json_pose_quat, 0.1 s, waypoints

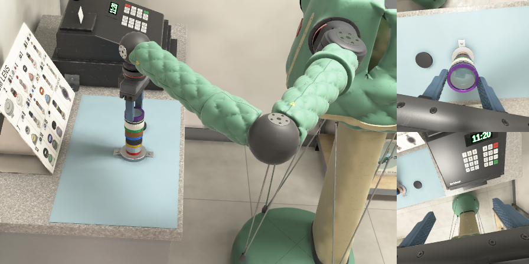R 637 -88 471, 0 0 -100, 0 -100 0, 110. L 661 382 160, 0 0 -100, 26 97 0, 57. Camera 501 1866 1214, -2 -80 -60, -100 -4 8
{"right": {"position": [0.637, -0.088, 0.471], "rotation": [0.001, 1.000, 0.000, -0.001], "gripper": 0.110}, "left": {"position": [0.661, 0.382, 0.160], "rotation": [0.001, -0.132, -0.991, 0.000], "gripper": 0.057}}

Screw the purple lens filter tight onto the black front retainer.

{"right": {"rotation": [0.000, 1.000, 0.000, 0.000]}, "left": {"position": [0.662, 0.382, 0.160], "rotation": [0.002, -0.273, -0.962, 0.000], "gripper": 0.054}}
